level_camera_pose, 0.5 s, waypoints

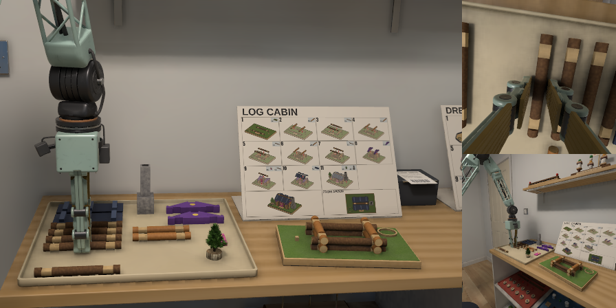R -301 503 1182, 0 100 0, -16 0 99, 26. Base. Camera 1355, 1 25 97, 100 -3 0
R425626546500600500484500599026 B500500500

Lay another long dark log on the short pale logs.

R425626546500600500484500599010
